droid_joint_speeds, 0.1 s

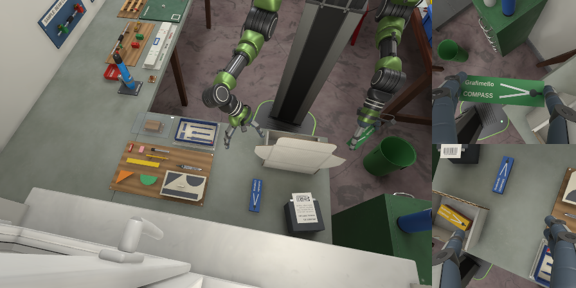R joints 7 20 68 47 -105 46, 591 -164 179, 23 29 -93, 59 -80 -10, 126, tips 0 -75 146, 12 74 147, -12 74 147. L joints 4 -25 115 6 -50 138, 385 278 163, 10 35 -93, 88 -47 -8, 126, tips 0 74 146, 12 -68 148, -12 -77 146. Torso joints 810. Base. Camera 1026 -80 974, -42 -20 -89, -39 92 -3

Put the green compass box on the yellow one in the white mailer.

[0.01, 0.02, -0.04, 0.00, 0.00, -0.02, 0.00, 0.000, 0.000, 0.000, 0.000, 0.000, 0.000, 0.000, 0.000, 0.000, -0.03, 0.01, -0.01, -0.03, -0.01, 0.04, 0.10, 0.000, 0.000, 0.000, 0.000, 0.000, 0.000, 0.000, 0.000, 0.000, 0.000, -0.002, 0.005, 0.00]
